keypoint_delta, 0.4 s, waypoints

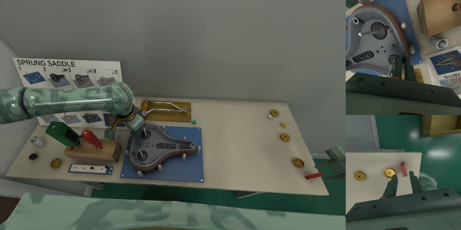R 529 549 126, 0 100 0, 17 0 -98, 32. L -145 531 280, 6 100 2, -79 4 61, 8. Base. Camera 616, 0 83 56, 100 0 0

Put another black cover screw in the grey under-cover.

L500503500504499498497500503 B500500500
